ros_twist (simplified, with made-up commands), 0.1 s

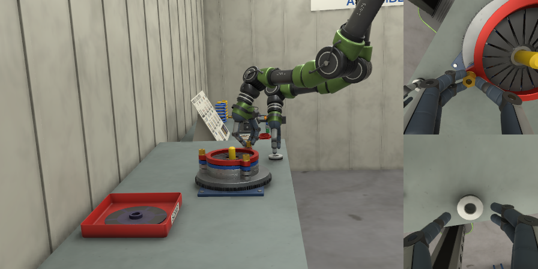R 426 -300 53, 0 0 -100, -7 -100 0, 72, tips 0 -45 145, 12 44 146, -12 44 146. L 531 -91 129, -8 -3 -100, 82 57 -9, 10, tips 0 13 144, 12 -16 146, -12 -12 145. Base. Camera 437 1609 519, 15 -97 -20, -99 -14 -6

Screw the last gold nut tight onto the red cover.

right_twist: {linear: {x: 0.000, y: 0.000, z: 0.000}, angular: {x: 0.00, y: 0.00, z: 0.00}}
right_gripper: {position: 0.072}
right_thumb: {thumb_x: 0.000, thumb_y: 0.000, thumb_z: 0.000}
right_index: {index_x: 0.000, index_y: 0.000, index_z: 0.000}
right_middle: {middle_x: 0.000, middle_y: 0.000, middle_z: 0.000}
left_twist: {linear: {x: 0.003, y: -0.007, z: 0.000}, angular: {x: 0.05, y: -0.02, z: -1.87}}
left_gripper: {position: 0.000}
left_thumb: {thumb_x: 0.000, thumb_y: 0.000, thumb_z: 0.000}
left_index: {index_x: 0.000, index_y: 0.000, index_z: 0.000}
left_middle: {middle_x: 0.000, middle_y: 0.000, middle_z: 0.000}
cmd_vel: {linear: {x: 0.000, y: 0.000}, angular: {z: 0.00}}
